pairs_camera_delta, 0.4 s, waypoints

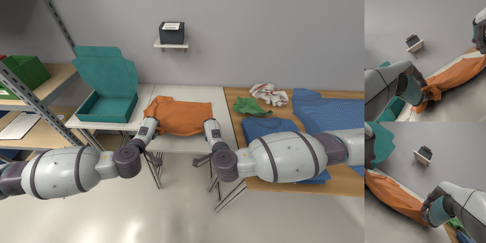R 122 44 676, 0 6 100, -1 -100 6, 0, tips 23 54 151, 30 71 154, 6 68 153. L -130 35 676, 7 6 100, -10 99 -5, 0, tips 23 -50 152, 29 -71 155, 6 -65 153. Base. Head 0 48. Camera 585, 0 -67 -74

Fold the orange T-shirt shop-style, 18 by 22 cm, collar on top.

R: position x=+0 y=-6 z=-24 rotation rx=-8.5 ry=+0.0 rz=+0.0 thumb thumb_x=+1 thumb_y=+20 thumb_z=-8 index index_x=-2 index_y=-16 index_z=-6 middle middle_x=+0 middle_y=-4 middle_z=-2 | L: position x=-4 y=-11 z=-30 rotation rx=-8.3 ry=-0.7 rz=+0.7 thumb thumb_x=+2 thumb_y=-24 thumb_z=-10 index index_x=+0 index_y=+20 index_z=-8 middle middle_x=+1 middle_y=+5 middle_z=-3 | base forward=+0 left=+0 turn_left=+0.0
